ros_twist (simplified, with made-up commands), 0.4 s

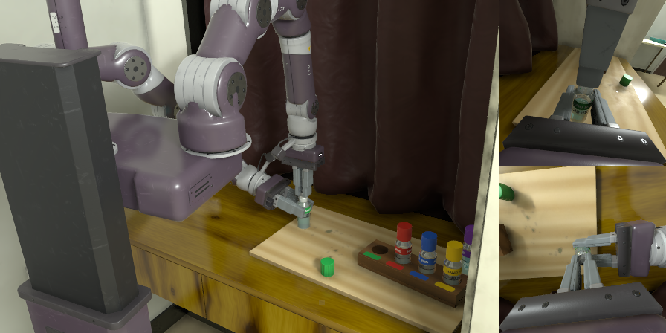R 415 -207 116, -2 0 -100, 12 99 0, 12. L 414 -209 66, -11 -96 -26, -99 12 1, 33. Base. Camera -734 -704 770, 79 44 -42, 46 -88 -6

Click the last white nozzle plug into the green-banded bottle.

right_twist: {linear: {x: -0.001, y: 0.000, z: -0.016}, angular: {x: 0.00, y: 0.00, z: 0.00}}
right_gripper: {position: 0.009}
left_twist: {linear: {x: -0.001, y: 0.001, z: 0.001}, angular: {x: 0.00, y: 0.00, z: 0.01}}
left_gripper: {position: 0.031}
cmd_vel: {linear: {x: 0.000, y: 0.000}, angular: {z: 0.000}}
